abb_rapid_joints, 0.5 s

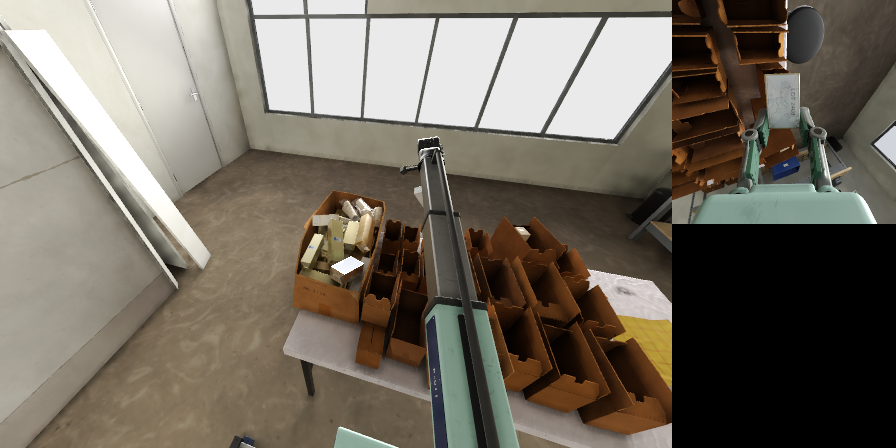R joints -7 101 218 222 -14 -82 -86, 1007 59 423, 34 -20 -92, 94 8 33, 36. Torso joints 674. Base. Camera 37 193 974, 74 21 -64, 27 -96 0
MoveAbsJ [-6.8,100.7,218.2,221.6,-13.9,-81.8,-86.3], vmax, fine, tool0;
g_MoveTo 35.6;
Set_torso [674.3];
Set_base [0.0,0.0,0.0];

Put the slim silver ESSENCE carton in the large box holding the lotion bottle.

MoveAbsJ [5.4,102.3,221.2,224.6,-4.2,-84.4,-70.4], vmax, fine, tool0;
g_MoveTo 24.5;
